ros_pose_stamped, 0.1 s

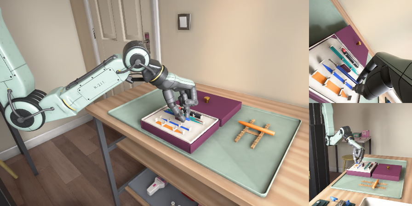R 555 -184 91, 9 -33 -94, 98 18 3, 0, tips 19 44 148, 22 66 150, 8 54 78, -13 51 69. Camera 206 -623 422, 42 79 -45, 86 -50 -7
pose: {position: {x: 0.5546, y: -0.1844, z: 0.0910}, orientation: {x: 0.633, y: 0.754, z: -0.100, w: 0.144}}
gripper: {position: 0.0000}
thumb: {thumb_x: 0.0191, thumb_y: 0.0443, thumb_z: 0.1481}
index: {index_x: 0.0219, index_y: 0.0665, index_z: 0.1501}
middle: {middle_x: 0.0082, middle_y: 0.0540, middle_z: 0.0781}
ring: {ring_x: -0.0132, ring_y: 0.0506, ring_z: 0.0690}

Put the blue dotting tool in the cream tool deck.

pose: {position: {x: 0.5536, y: -0.1831, z: 0.0835}, orientation: {x: 0.632, y: 0.755, z: -0.104, w: 0.141}}
gripper: {position: 0.0004}
thumb: {thumb_x: 0.0200, thumb_y: 0.0503, thumb_z: 0.1464}
index: {index_x: 0.0229, index_y: 0.0603, index_z: 0.1480}
middle: {middle_x: 0.0082, middle_y: 0.0534, middle_z: 0.0787}
ring: {ring_x: -0.0132, ring_y: 0.0503, ring_z: 0.0695}
